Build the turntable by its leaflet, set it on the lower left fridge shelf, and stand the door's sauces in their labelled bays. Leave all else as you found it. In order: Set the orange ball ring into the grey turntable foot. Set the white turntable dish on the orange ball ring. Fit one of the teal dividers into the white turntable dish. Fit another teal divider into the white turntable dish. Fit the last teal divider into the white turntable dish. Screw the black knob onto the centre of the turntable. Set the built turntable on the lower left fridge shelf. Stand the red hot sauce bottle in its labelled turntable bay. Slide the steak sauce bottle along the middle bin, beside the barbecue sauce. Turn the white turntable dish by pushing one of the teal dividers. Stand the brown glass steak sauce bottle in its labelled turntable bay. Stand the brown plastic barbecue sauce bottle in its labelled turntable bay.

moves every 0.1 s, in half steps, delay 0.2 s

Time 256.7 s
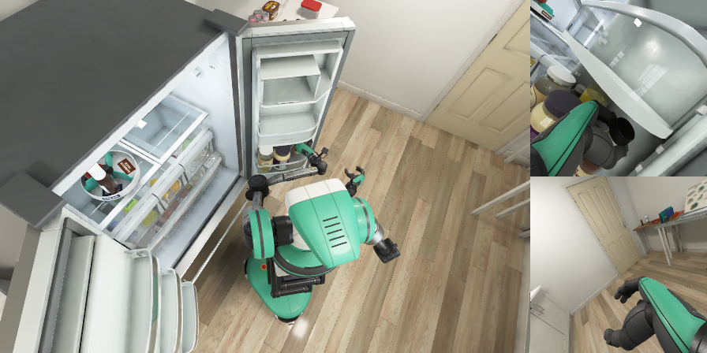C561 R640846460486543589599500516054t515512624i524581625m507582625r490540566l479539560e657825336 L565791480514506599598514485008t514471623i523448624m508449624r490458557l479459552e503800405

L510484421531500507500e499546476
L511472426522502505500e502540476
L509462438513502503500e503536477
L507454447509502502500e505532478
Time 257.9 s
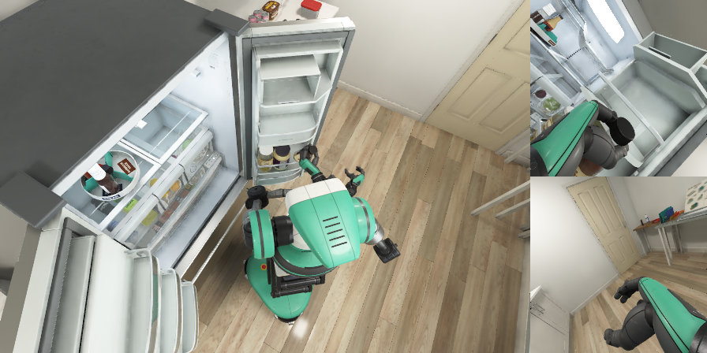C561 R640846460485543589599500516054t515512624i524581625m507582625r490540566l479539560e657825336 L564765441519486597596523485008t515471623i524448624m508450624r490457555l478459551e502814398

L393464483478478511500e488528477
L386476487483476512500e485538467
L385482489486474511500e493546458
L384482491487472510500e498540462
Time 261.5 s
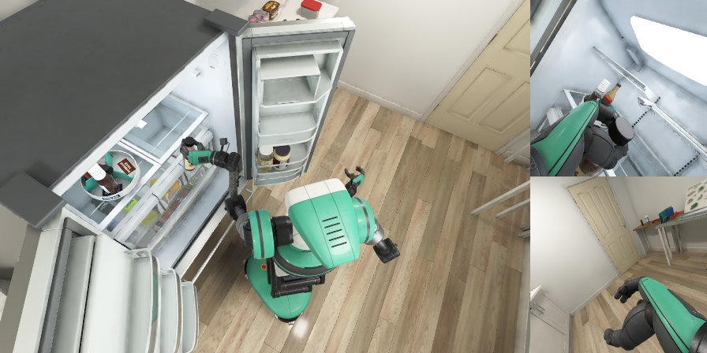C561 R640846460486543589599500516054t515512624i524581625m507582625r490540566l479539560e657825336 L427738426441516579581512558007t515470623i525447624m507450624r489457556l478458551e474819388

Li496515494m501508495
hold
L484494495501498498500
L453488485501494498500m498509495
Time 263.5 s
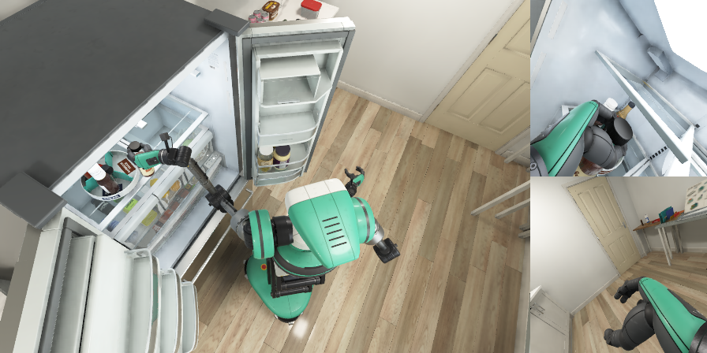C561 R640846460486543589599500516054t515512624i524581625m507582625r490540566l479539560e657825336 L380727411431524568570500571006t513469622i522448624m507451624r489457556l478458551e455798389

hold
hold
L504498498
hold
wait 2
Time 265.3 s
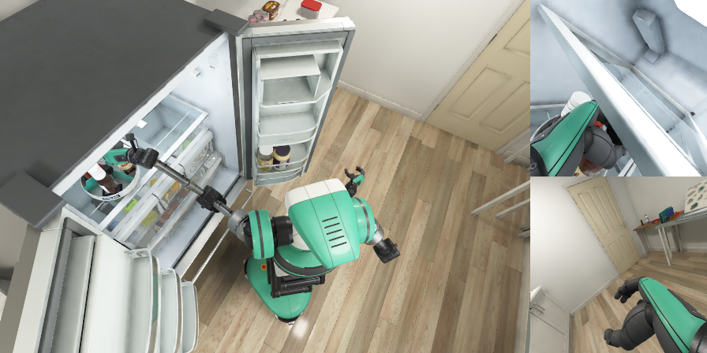C561 R640846460486543589599500516054t515512624i524581625m507582625r490540566l479539560e657825336 L350734422447527580583499555005t513469622i522447624m506451623r489457556l478458551e447789385

L500524500
L501512498
L503504500
L503502500
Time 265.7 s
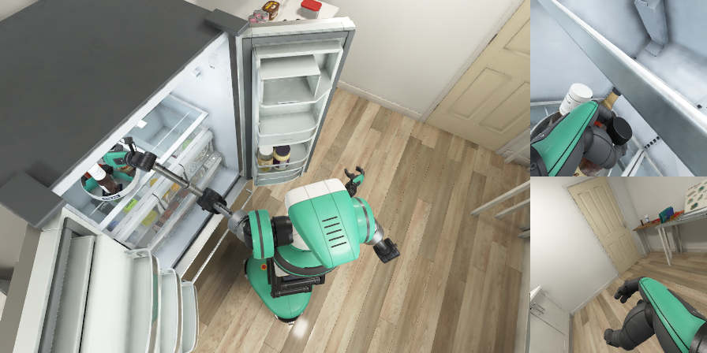C561 R640846460486543589599500516054t515512624i524581625m507582625r490540566l479539560e657825336 L348741422449529581584499554005t513469622i522447624m506451623r489457556l478458551e447792383

hold
hold
hold
L500500500500500500500t503488497i499508497m499504498
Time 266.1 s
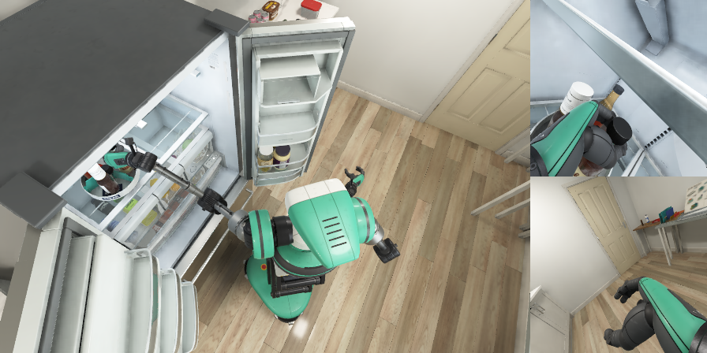C561 R640846460486543589599500516054t515512624i524581625m507582625r490540566l479539560e657825336 L348741422449529581584499554005t513469622i522447624m506451623r489457556l478458551e447793383

Lt500499500i500501500m500501500
Lt500501500i500499500m500499500
Lt500501500i500499500m500499500
Lt501501499i500499499m500498499
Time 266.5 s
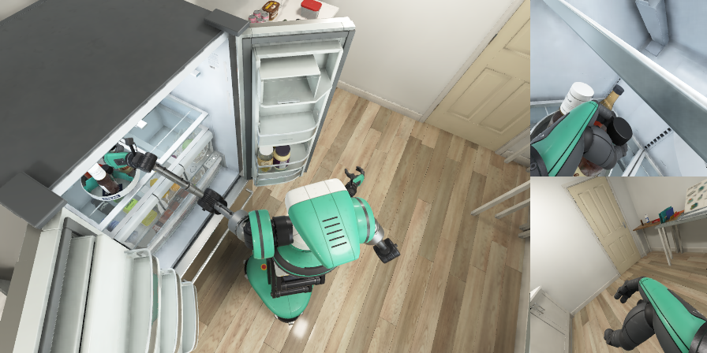C561 R640846460486543589599500516054t515512624i524581625m507582625r490540566l479539560e657825336 L348741422448529581584499554009t513471623i522446625m506450624r490457556l478458551e447793383

Lt501501500i500498500m500497500
Lt501508501i500488501m500485501r500500503l501502502
Lt501513501i501483501m500476500r500501503l500501503
Lt501517502i501482501m500478501r500502507l501502505
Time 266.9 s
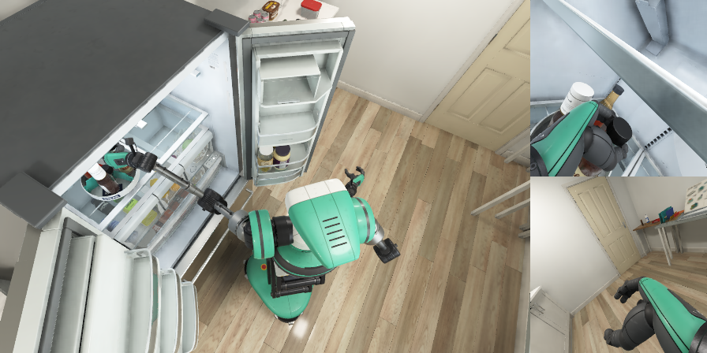C561 R640846460486543589599500516054t515512624i524581625m507582625r490540566l479539560e657825336 L348741422449529581584499554014t514473623i522443624m506446624r490457556l478458551e447793383

Lt501510501i501486500m500486500r500501504l500501504
Lt501503500i501492500
Lt500498500m500498500r500500503l501500502
Lt500498500l501500502
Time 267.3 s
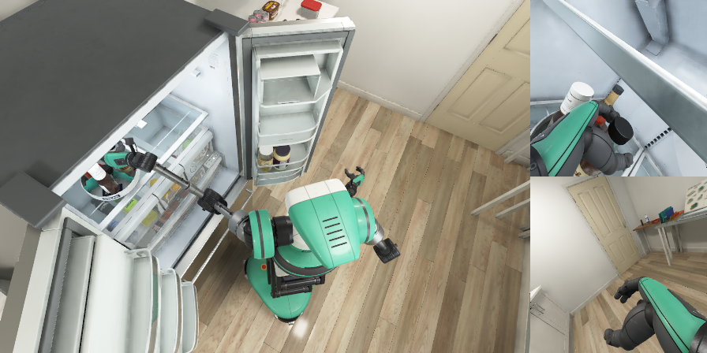C561 R640846460486543589599500516054t515512624i524581625m507582625r490540566l479539560e657825336 L348741422449529581584499554053t515489624i523422625m507421625r490459562l478460556e447793383

Lr500500504
L506496492r500500504l500500501
L516492477r501501504l500500501
L524488468r501501502
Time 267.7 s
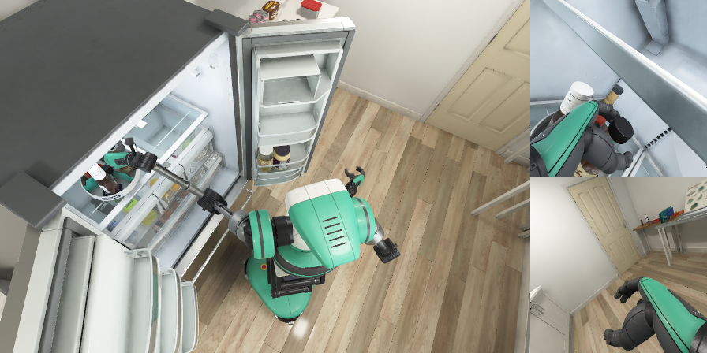C561 R640846460486543589599500516054t515512624i524581625m507582625r490540566l479539560e657825336 L348741422449529581584499554052t515487624i523420625m507420625r490459565l478460558e447793383

L528486466r500500499
L537484463500496500500
L553482460500492503500
L565486452499490504500r500500499e513530497
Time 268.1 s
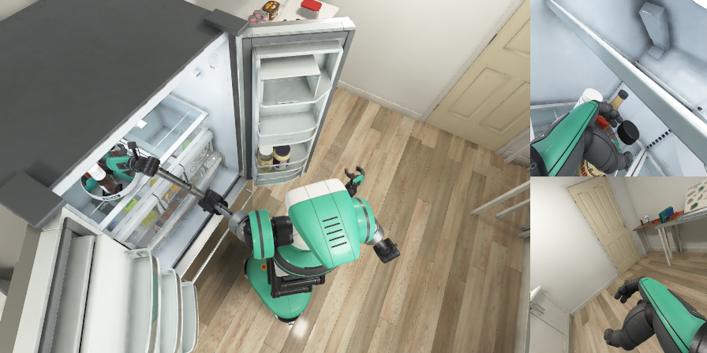C561 R640846460486543589599500516054t515512624i524581625m507582625r490540566l479539560e657825336 L354739415448529581584499554052t515487624i523420625m507420625r490460567l478460559e448795383

L572492440499486504500e513536493
L572498430499484504500
L568502423497482503500
L565504424497480500500
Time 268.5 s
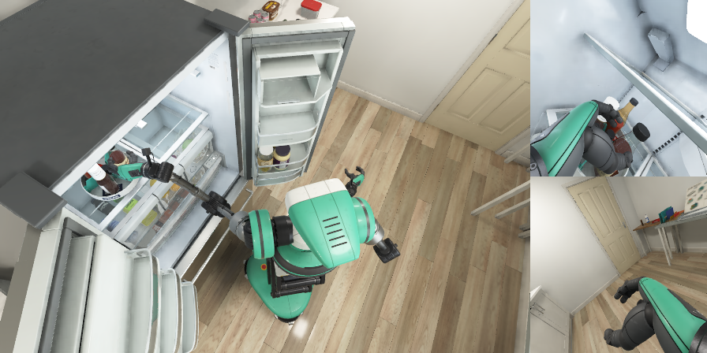C561 R640846460486543589599500516054t515512624i524581625m507582625r490540566l479539560e657825336 L367737403440527575579502562052t515487624i523420625m507420625r490460566l478460559e451801383

L565504424495476496500
L562502437494474492500
L556496453494476488500e488492493
L544496469496480486500e487484500
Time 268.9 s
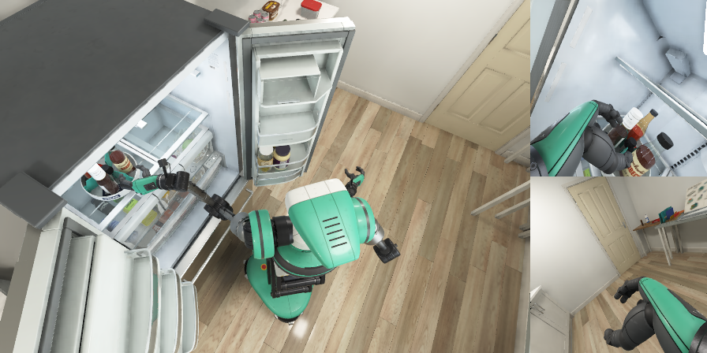C561 R640846460486543589599500516054t515512624i524581625m507582625r490540566l479539560e657825336 L380738386429529564568503573052t515487624i523420625m507420625r490460566l478460559e453807382

L526496480496484489500e495482509
L516498490498490493500e504488514
L508498496e509490515
Le508494512
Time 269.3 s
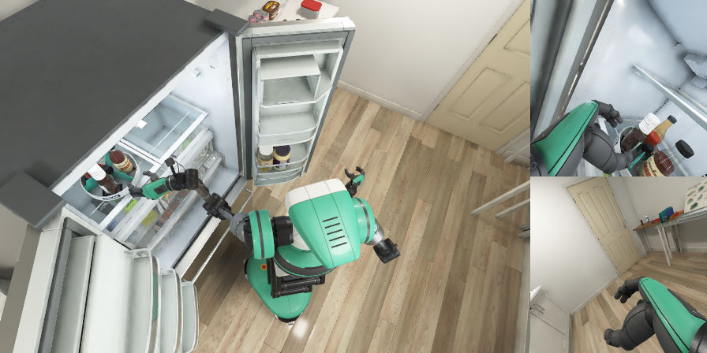C561 R640846460486543589599500516054t515512624i524581625m507582625r490540566l479539560e657825336 L388737380424537553557500582052t515487624i523420625m507420625r490460566l478460559e452804382

hold
hold
hold
hold
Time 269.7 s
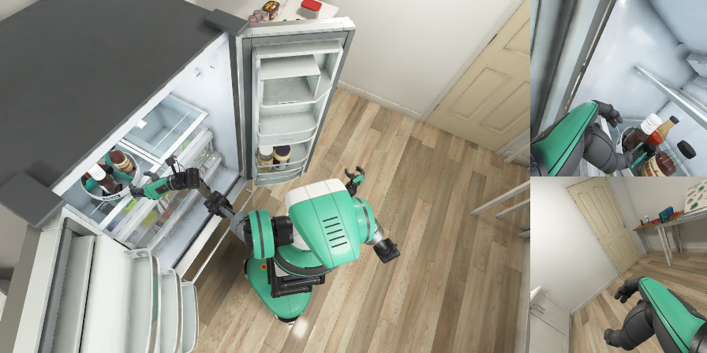C561 R640846460486543589599500516054t515512624i524581625m507582625r490540566l479539560e657825336 L389737379424537553557500582052t515487624i523420625m507420625r490460566l478460559e453803384

L498500499
hold
hold
hold
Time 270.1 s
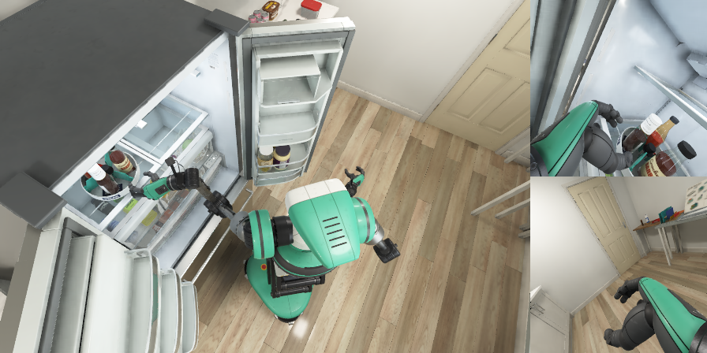C561 R640846460486543589599500516054t515512624i524581625m507582625r490540566l479539560e657825336 L388737379424537553557500582052t515487624i523420625m507420625r490460566l478460559e453803384

hold
hold
hold
hold
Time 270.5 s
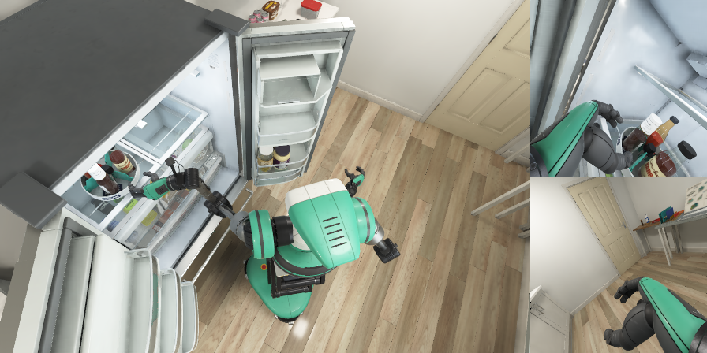C561 R640846460486543589599500516054t515512624i524581625m507582625r490540566l479539560e657825336 L388737379424537553557500582052t515487624i523420625m507420625r490460566l478460559e453803384

done
